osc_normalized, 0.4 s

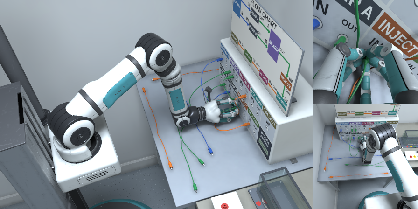R 718 119 49, 99 -7 -15, -12 -94 -31, 8, tips 0 -13 143, 13 -4 143, 6 10 143, -7 9 143, -11 -3 143. Camera 163 -770 1170, 16 68 -72, 94 -33 -10

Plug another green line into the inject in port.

[-0.034, 0.006, 0.000, 0.000, 0.000, 0.001, 0.58, 0.000, -0.050, 0.020, 0.067, -0.023, 0.032, 0.048, 0.062, 0.031, -0.047, 0.063, 0.030, -0.071, -0.025, 0.031]
